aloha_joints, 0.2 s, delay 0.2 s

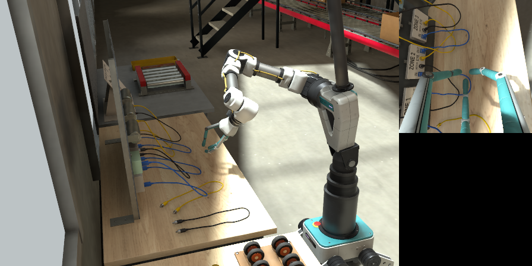R joints 124 22 -107 104 -109 98 118, 631 -113 97, 52 -44 -73, -56 47 -68, 22, tips 0 -17 199, 15 9 199, -15 9 200. Torso joints 212. Base. Camera 1005 1561 986, -18 -88 -43, -97 23 -7
[2.165, 0.390, -1.868, 1.811, -1.895, 1.716, 2.054, 0.12, 0.000, -0.017, 0.199, 0.015, 0.009, 0.199, -0.015, 0.009, 0.200, 0.212, 0.000, 0.000, 0.000]

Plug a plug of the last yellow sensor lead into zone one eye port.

[2.127, 0.105, -1.878, 1.568, -1.761, 1.767, 2.231, 0.13, 0.000, -0.017, 0.199, 0.015, 0.009, 0.199, -0.015, 0.009, 0.200, 0.210, 0.000, 0.000, 0.000]
